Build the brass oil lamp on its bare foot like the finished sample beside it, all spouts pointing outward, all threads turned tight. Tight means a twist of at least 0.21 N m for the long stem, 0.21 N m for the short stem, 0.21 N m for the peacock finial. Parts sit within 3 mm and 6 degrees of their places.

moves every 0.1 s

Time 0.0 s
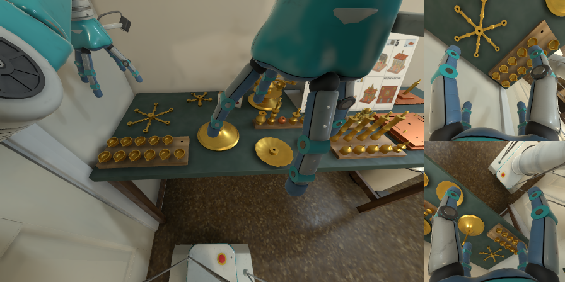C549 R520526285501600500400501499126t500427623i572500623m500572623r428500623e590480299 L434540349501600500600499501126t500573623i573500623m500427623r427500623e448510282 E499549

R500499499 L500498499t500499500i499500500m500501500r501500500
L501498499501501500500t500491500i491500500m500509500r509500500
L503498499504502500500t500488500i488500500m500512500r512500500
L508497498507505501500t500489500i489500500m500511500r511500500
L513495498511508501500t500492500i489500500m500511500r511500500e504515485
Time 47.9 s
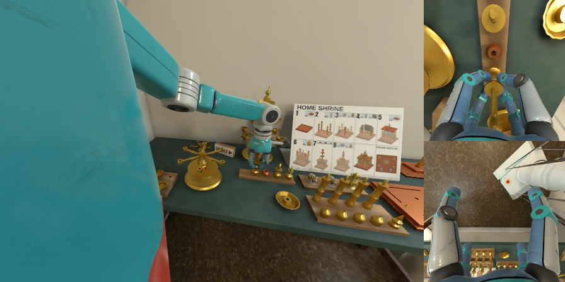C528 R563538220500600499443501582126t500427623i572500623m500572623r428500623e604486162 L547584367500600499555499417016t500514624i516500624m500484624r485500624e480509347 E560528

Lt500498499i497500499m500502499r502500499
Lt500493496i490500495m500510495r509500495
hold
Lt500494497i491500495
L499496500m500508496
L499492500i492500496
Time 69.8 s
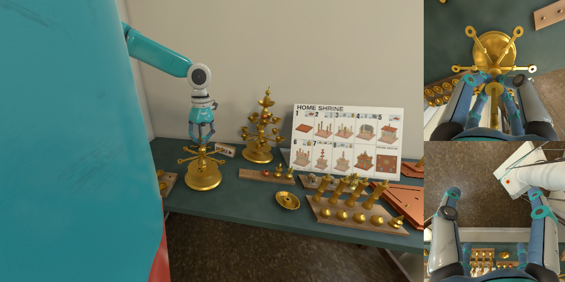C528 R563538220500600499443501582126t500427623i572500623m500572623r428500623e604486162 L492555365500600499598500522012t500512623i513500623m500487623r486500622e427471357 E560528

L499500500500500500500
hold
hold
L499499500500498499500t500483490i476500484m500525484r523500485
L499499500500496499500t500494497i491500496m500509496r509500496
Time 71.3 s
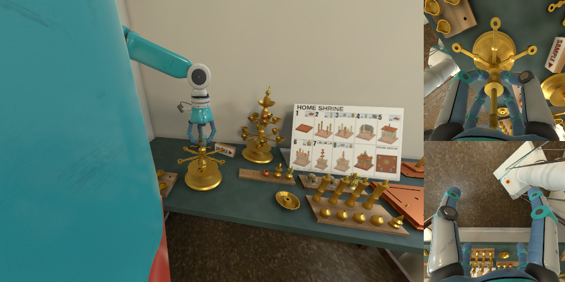C528 R563538220500600499443501582126t500427623i572500623m500572623r428500623e604486162 L492555365500600499465501594028t500521623i521500623m500479623r479500623e426473356 E560528

L499499499500444500500e500500500
L499499500500444500500
L500498500500444500500
L500499500500444500500
L499499500500444500500
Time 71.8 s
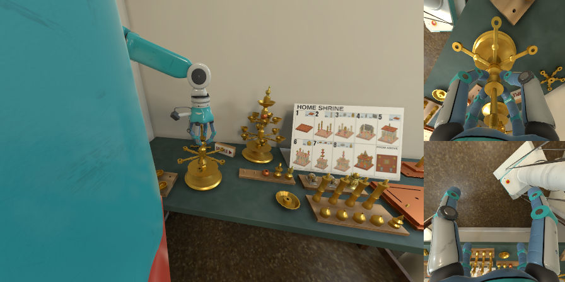C528 R563537220500600499443501582126t500427623i572500623m500572623r428500623e604486162 L492555365501600499401501516028t500521623i521500623m500479623r479500623e426473356 E560528

L499499499500444500500
L500499499500444500500
L500498500500444500500
L499499500500444500500
L499499500500444500500
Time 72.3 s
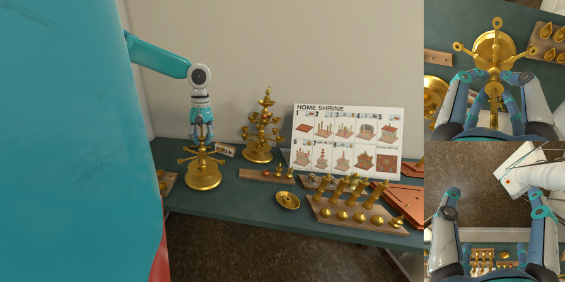C528 R563537220500600499443501582126t500427623i572500623m500572623r428500623e604486162 L492555365500600500438500422028t500521623i521500623m500479623r479500623e425475356 E560528

L499499499500444500500
L500499499500444500500
L500499500500444500500
L499499500500444500500
L499498500500444500500e498502499
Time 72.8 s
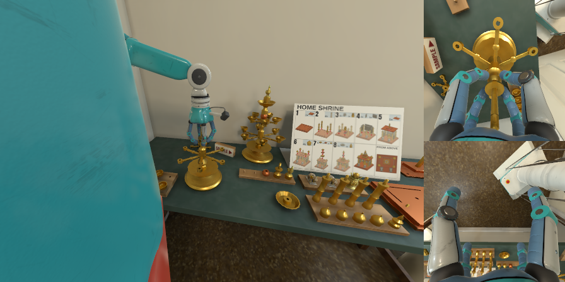C528 R563537220500600499443501582126t500427623i572500623m500572623r428500623e604486162 L492555365500600499538499408028t500521623i521500623m500479623r479500623e424477355 E560528

L500498499500444500500
L500499499500444500500
L500500500500446500500
L499499500500456500500
L499498500500468500500
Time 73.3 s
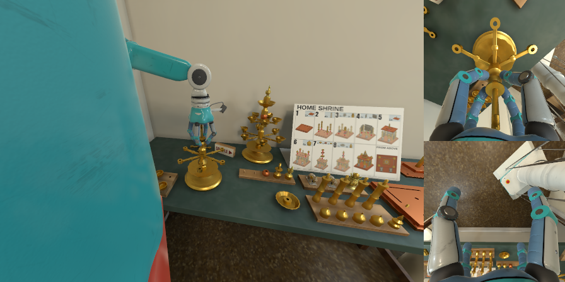C528 R563538220500600499443501582126t500427623i572500623m500572623r428500623e604486162 L492555365500600499597500476028t500521623i521500623m500479623r479500623e423480354 E560528

L500498499500483500500
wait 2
L499499500
Lt500496500i497500500m500504500r505500500
Lt500495500i496500500m500505500
L500499500501502500500t500495500r506500500
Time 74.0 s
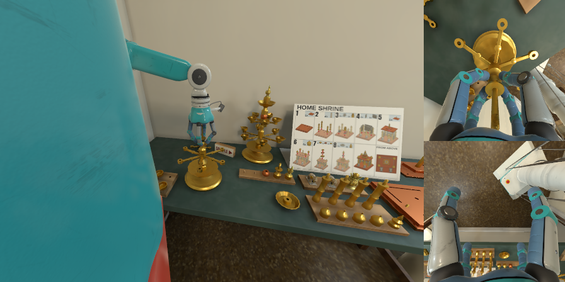C528 R563538220500600499443501582126t500427623i572500623m500572623r428500623e604486162 L492555365500600499599500485023t500518623i519500623m500482623r482500624e423480354 E560528

L500499499501504500500t500495500i496500501m500505500r506500500
L500499499500505500500t500495500i496500501m500505500r504500500
L499499500500507500500t500499500i495500500m500505500r500500499
L499499500500511500500m500500499
L499500500500520500500t500492496i491500495m500510495r512500494
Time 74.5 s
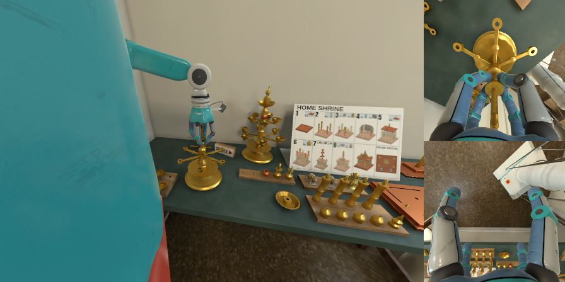C528 R563538220500600499443501582126t500427623i572500623m500572623r428500623e604486162 L492555365500600500596500473017t500516624i515500624m500485624r484500624e423480354 E560528

L500500500500530500500m500509495r512500495
L499499499500540500500r511500496
L499499500500549500500i494500497
L499500500500553500500
L499500500500554500500
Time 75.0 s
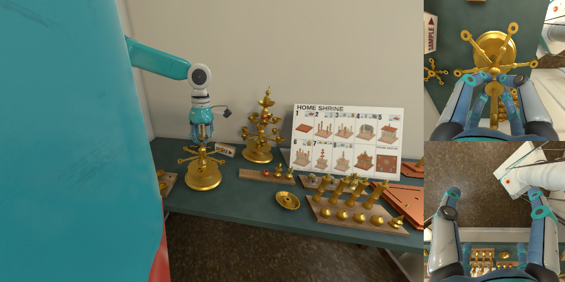C528 R563538220500600499443501582126t500427623i572500623m500572623r428500623e604486162 L492555365500600500548500412014t500514623i514500623m500486623r487500623e424478355 E560528

L499500500500554500500
L499500500500554500500
L499500500500554500500
L499500500500554500500m499508496
L500500500500555500500
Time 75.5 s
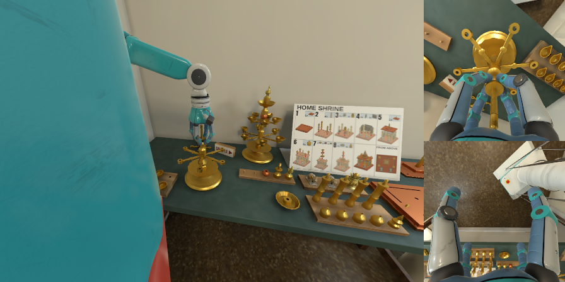C528 R563538220500600499443501582126t500427623i572500623m500572623r428500623e604486162 L492555365501600500451500413014t500513623i514500623m500486623r487500623e425476355 E560528

L500500500500555500500
L499500500500554500500
L500500500500554500500
L500500500500554500500
L499500500500554500500
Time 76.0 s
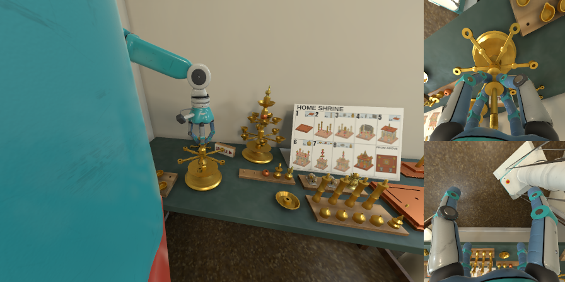C528 R563538220500600499443501582126t500427623i572500623m500572623r428500623e604486162 L492555365501600499400501497014t500513623i514500623m500486623r487500623e425474356 E560528

L500500500500554500500
L500500500500554500500
L499500500500554500500
L499500500500554500500
L500500500500554500500
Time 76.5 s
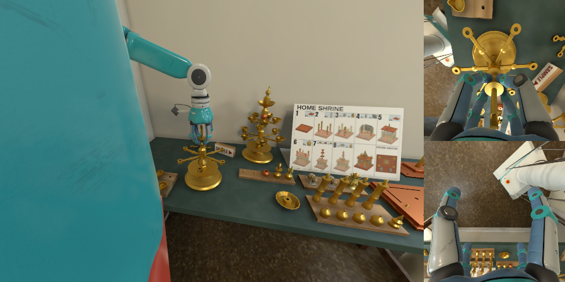C528 R563538220500600499443501582126t500427623i572500623m500572623r428500623e604486162 L492555365500600499446501584014t500513623i514500623m500486623r487500623e426473356 E560528

L499500500500554500500
L499500500500554500500
L499500500500554500500
L499500500500555500500
L499500500500554500500
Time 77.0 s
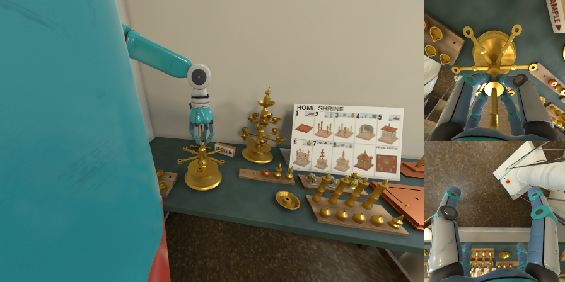C528 R563538220500600499443501582126t500427623i572500623m500572623r428500623e604486162 L492555365500600499544501590014t500513623i514500623m500486623r487500623e426472356 E560528

L499500500500554500500i494501497m499508496r509501496
L499500500500552500500i494501497m499508496r509501496
L499500500500543500500i494501497m499508496r509501496
L499500500500531500500t500493496i494501497m499508496r509501496
L499500500500517500500i494501497m499508496r509501496
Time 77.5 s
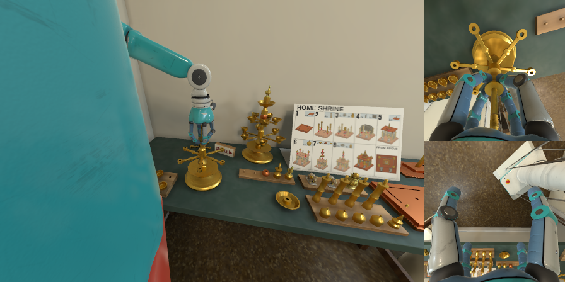C528 R563538220500600499443501582126t500427623i572500623m500572623r428500623e604486162 L492555365500600499595500531014t500513623i514500622m500486623r487500623e427471357 E560528

Li494501498m499508497r509501497
Li494501498m499508497r509501497
Li494501498m499508497r509501496
Lt500495498i496501498m499506497r507501497
Lt500498499i498500499m500502499r502500499
L499500500500497500500t500501500i501500500m500499500r499500500
